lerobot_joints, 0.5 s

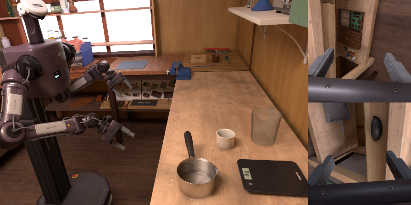R joints 17 52 -62 114 24 -52 -36, 518 -182 857, 81 0 -59, 59 0 81, 90. L joints -20 -5 3 143 -4 -87 -92, 420 230 970, 58 0 -82, -82 1 -58, 89. Torso joints 754. Base. Camera 825 -1131 1514, -14 90 -42, 99 12 -7
{"right_j1.pos": 16.5, "right_j2.pos": 52.2, "right_j3.pos": -62.5, "right_j4.pos": 114.2, "right_j5.pos": 24.0, "right_j6.pos": -52.1, "right_j7.pos": -36.1, "right_grip.pos": 82, "left_j1.pos": -20.5, "left_j2.pos": -4.9, "left_j3.pos": 3.2, "left_j4.pos": 142.9, "left_j5.pos": -3.9, "left_j6.pos": -87.0, "left_j7.pos": -92.3, "left_grip.pos": 80, "t1.pos": 753.6, "forward.pos": 0.0, "left.pos": 0.0, "turn_left.pos": 0.0}

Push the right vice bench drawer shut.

{"done": true}
